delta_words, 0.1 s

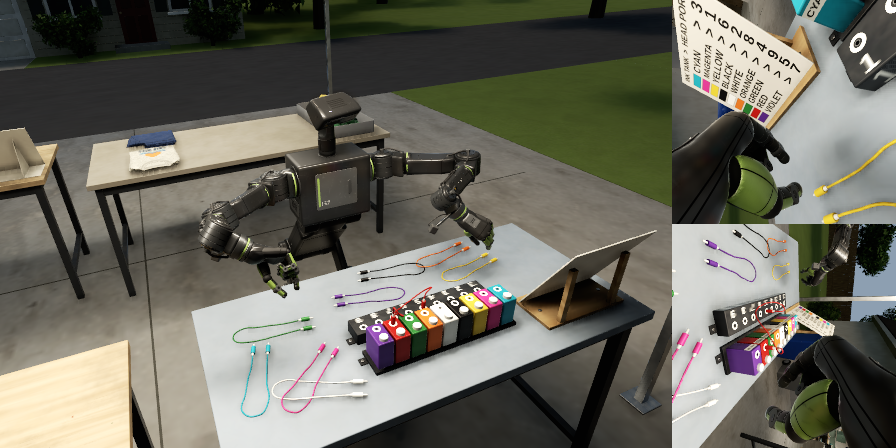R -142 679 897, 49 72 -49, 71 0 70, 12, tips 15 28 124, 15 66 125, 7 43 74, -10 40 66, -22 39 59. L 462 823 1297, 42 83 36, -66 0 75, 13, tips 15 -27 124, 15 -67 126, 6 -43 74, -10 -40 66, -22 -39 59. Base. Camera 935, -2 49 87, 100 4 0

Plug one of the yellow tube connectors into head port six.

R right 0 close 1t500500500i500500500m500500500r500500500l501500499 L right 39 down 9 away 31 tipaway 4 cw 2 tipright 5 close 1t500500500i499500500m500501500r500500500l500500500 B500500500
